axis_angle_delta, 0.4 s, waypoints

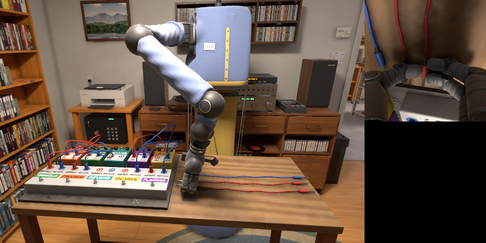R 803 -121 8, -14 -22 -97, 99 0 -14, 6, tips 0 -16 159, 15 12 159, -15 12 160. Base. Camera 1542 -36 537, -94 -13 -33, -13 99 -1

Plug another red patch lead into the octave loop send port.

position: 0.1 -0.5 5.9; rotation: 0.94 -0.26 -0.24 8.3; gripper: 0.0; thumb: 0.0 1.3 -0.7; index: 0.0 -0.9 -0.4; middle: 0.0 -1.1 -0.5
base: 0.0 0.0 0.0
